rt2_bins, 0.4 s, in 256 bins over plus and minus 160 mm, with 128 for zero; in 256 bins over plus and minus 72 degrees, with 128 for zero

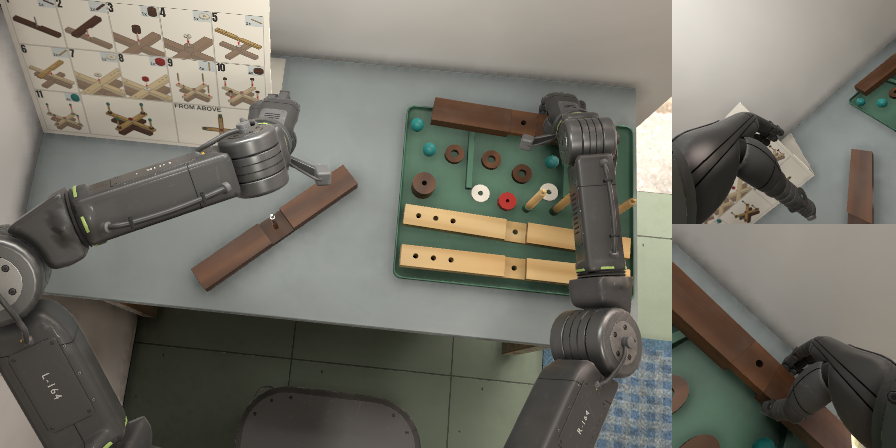R 718 -317 39, 0 0 -100, 100 1 0, 38, tips 14 12 105, 17 62 105, 2 62 105, -11 61 102, -23 60 92. L 560 103 246, 0 0 -100, -100 0 0, 81, tips 13 10 103, 18 -89 104, 3 -90 105, -11 -90 102, -24 -88 86. Base. Camera 222 -8 1130, 25 3 -97, 12 -99 0

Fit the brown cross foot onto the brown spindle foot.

0 117 139 183 129 128 138 182 128 128 128 128 128 128 128 128 128 128 128 128 129 127 128 128 128 128 128 128 128 0 128 128 128 128 128 128 128 128 128 128 128 128 128 128 128 128 128 128
